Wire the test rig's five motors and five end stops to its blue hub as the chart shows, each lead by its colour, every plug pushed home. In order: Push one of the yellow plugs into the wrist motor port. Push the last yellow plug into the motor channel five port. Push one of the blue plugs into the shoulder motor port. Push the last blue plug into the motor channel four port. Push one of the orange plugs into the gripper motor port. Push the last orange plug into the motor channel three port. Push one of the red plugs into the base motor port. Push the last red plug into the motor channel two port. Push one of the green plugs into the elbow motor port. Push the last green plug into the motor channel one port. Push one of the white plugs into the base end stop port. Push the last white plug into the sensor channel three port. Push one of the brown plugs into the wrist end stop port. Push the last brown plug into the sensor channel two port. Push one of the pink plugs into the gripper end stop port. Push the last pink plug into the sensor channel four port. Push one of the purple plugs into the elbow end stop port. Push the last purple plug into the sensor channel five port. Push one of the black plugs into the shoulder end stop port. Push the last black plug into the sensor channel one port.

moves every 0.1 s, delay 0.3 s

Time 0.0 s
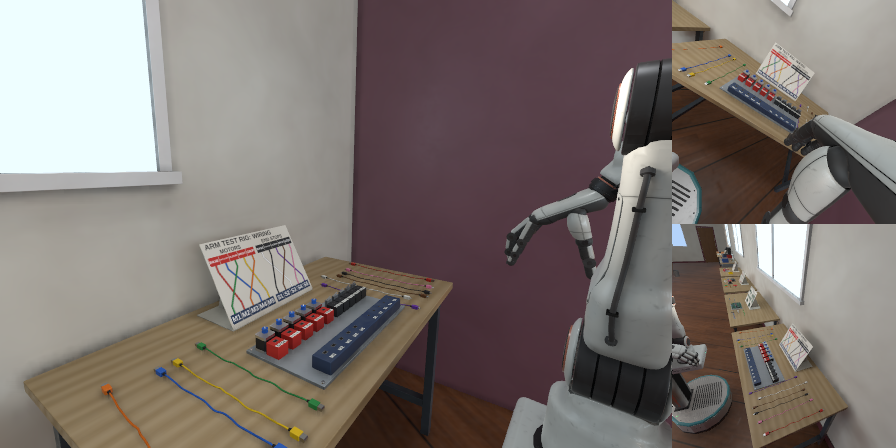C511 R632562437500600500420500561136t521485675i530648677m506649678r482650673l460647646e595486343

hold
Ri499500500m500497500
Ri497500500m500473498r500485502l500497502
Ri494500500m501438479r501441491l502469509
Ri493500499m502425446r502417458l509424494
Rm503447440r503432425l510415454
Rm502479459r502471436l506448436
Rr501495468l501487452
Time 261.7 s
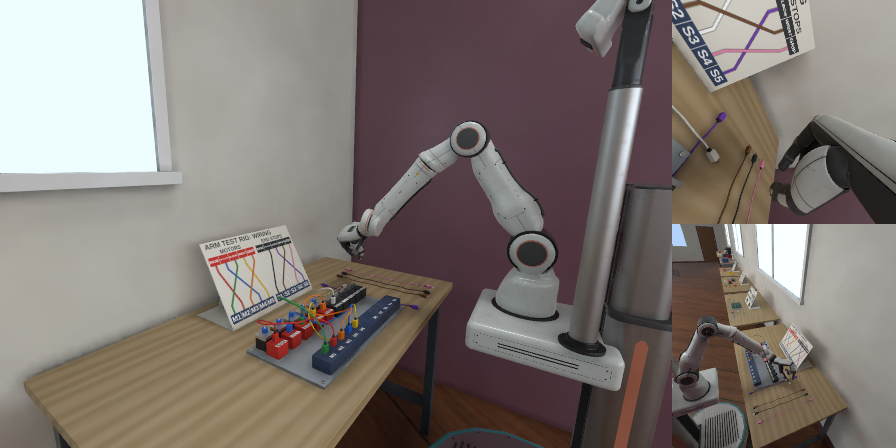C511 R522601586528575560420484558009t521545677i522588678m509562605r486557594l470556585e599484491

hold
hold
hold
hold
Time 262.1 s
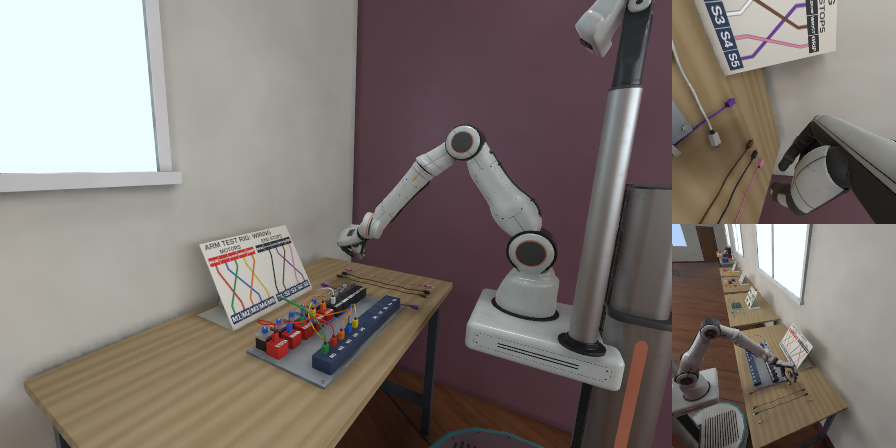C511 R523603590530570565415490551009t521545677i522588678m509562605r486557594l470556585e597487495

hold
R501500499
hold
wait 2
R493512489
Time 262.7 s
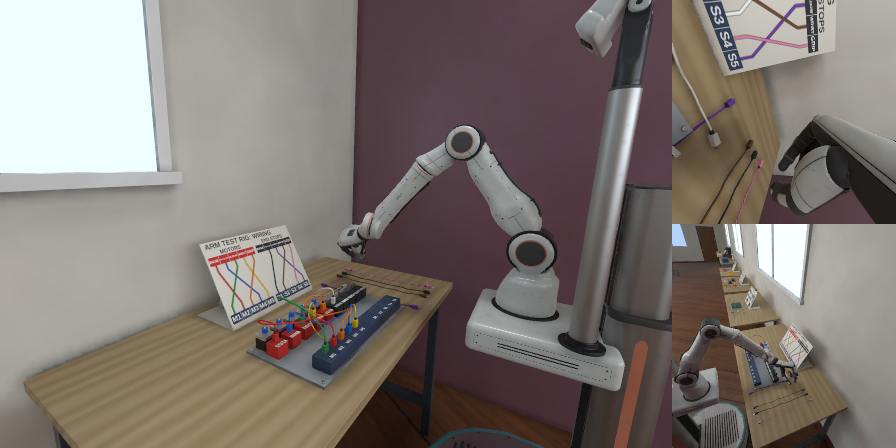C511 R523604590530570565415489551009t521545677i522588678m509562605r486557594l470556585e597487495

R483527478
R475541467500499499500
R472547462
R478544469
R487537481
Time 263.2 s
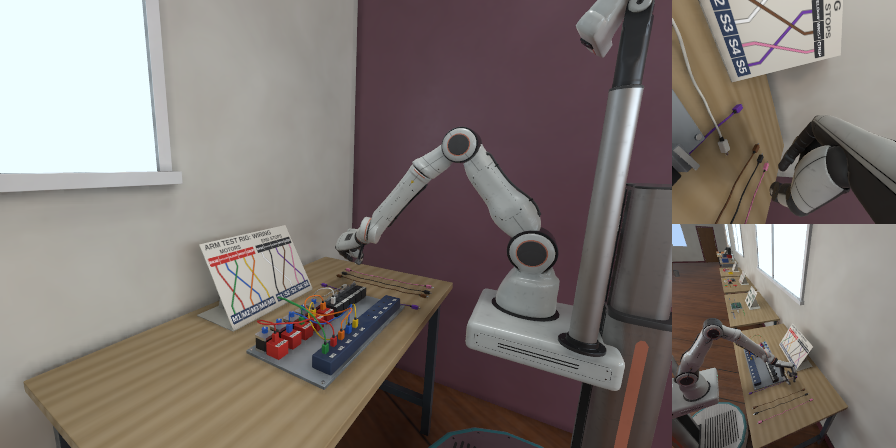C511 R519609586530570564415489551009t521545677i522588678m509562605r486557594l470556585e593489495

R495527492
R499518498
R500508500
hold
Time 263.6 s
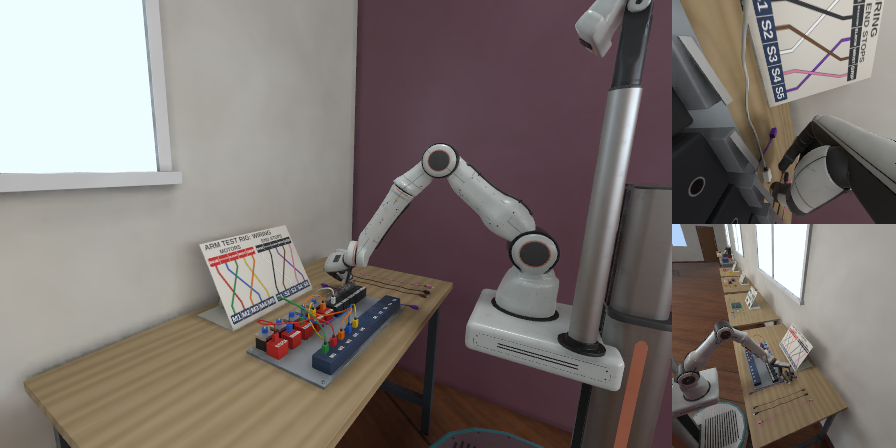C511 R509628574531570565414490551009t521545677i522588678m509562605r486557594l470556585e578501494

Rt506500501
Rt507500501
Rt506503501i500497500
Rt505506500i500495500
Rt505506500i501495500
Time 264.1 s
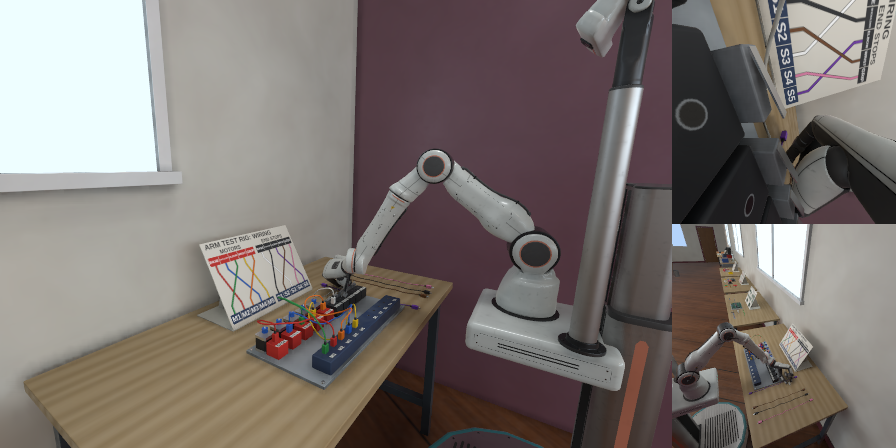C511 R508632573530570565414490550009t516545676i522588678m509562605r486557594l470556585e576504494

Rt505507500i501494500
Rt505506500i501494500
Rt505506500i501494500
Rt504502499i500497499
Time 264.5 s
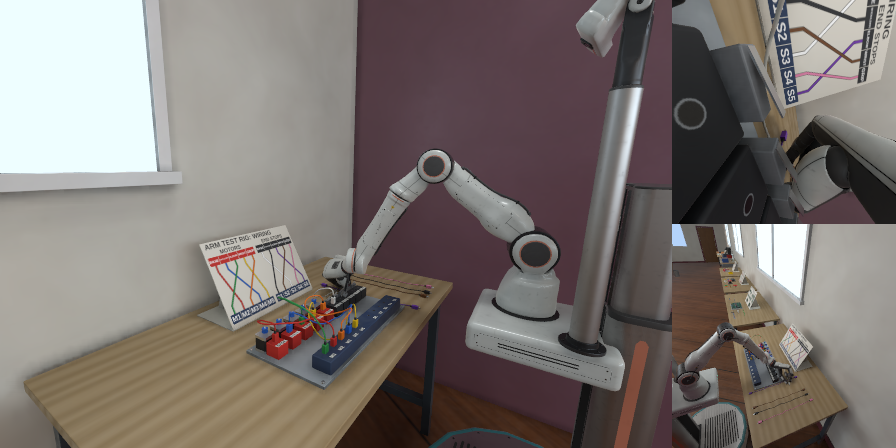C511 R508632573530570565414490550003t516548677i522584678m509562605r486557594l470556585e576504494

Rt505509498i501491497m500500499r500500498l500500499
Rt506515495i503485494m500499495r500500496l500500496
Rt506519494i504481493r500500496l501500496
Ri503481493m500500495r500500496l501501496
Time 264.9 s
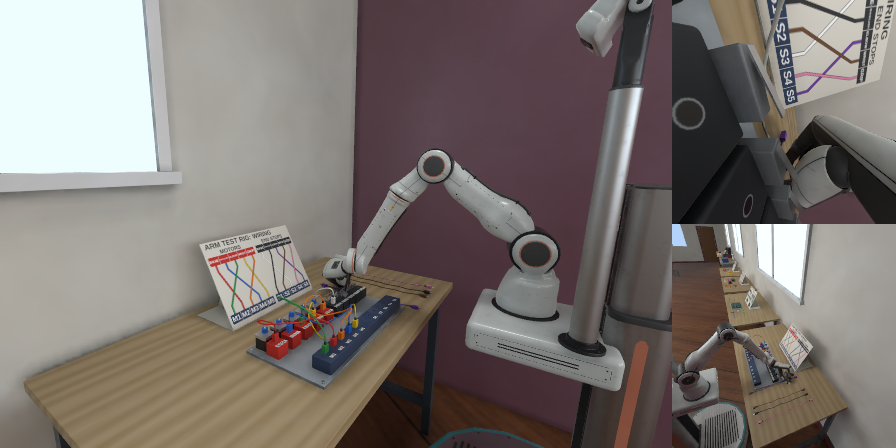C511 R508632573530570565414490550000t517550677i522582679m509562605r486557594l470556585e576504494

Rm500500495r500500496l501501496
Rt504516495r500501496
R504503500m500500496r500501496l500501497
Rm500500496r500501496l500501497
